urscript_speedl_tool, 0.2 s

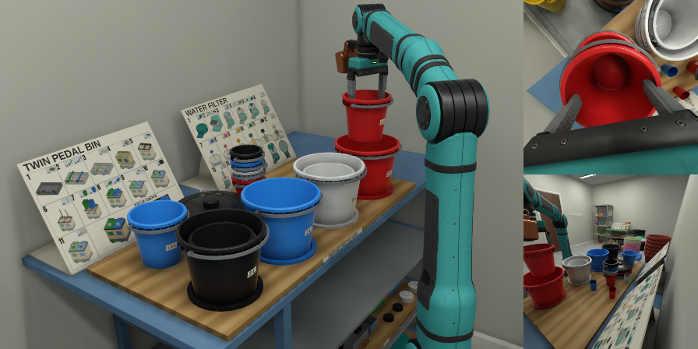R 292 413 1606, -1 100 0, -86 -1 -51, 102. Camera 722, -2 37 93, 100 4 0

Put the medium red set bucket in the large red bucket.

speedl(in_tool([-0.001, -0.016, 0.003, 0.00, 0.00, 0.00]), a=5)
rq_move(7)
